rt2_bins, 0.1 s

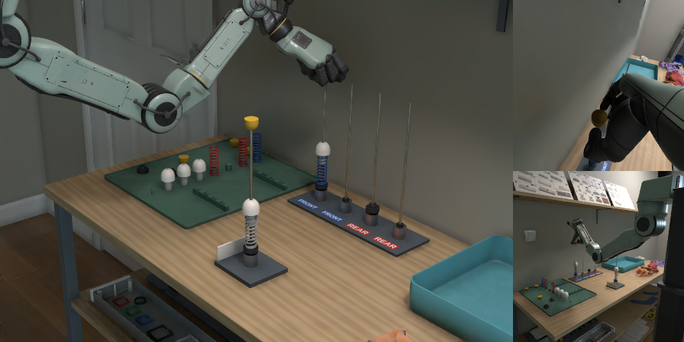R 860 -42 338, 48 16 -87, 31 -95 0, 24, tips 22 26 128, 22 86 130, 8 53 89, -13 49 79. Base. Camera -289 -1628 947, 47 79 -40, 86 -51 1

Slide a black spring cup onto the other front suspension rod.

0 123 128 128 128 128 128 200 128 128 128 128 129 128 128 128 128 128 128 128 128 128 128
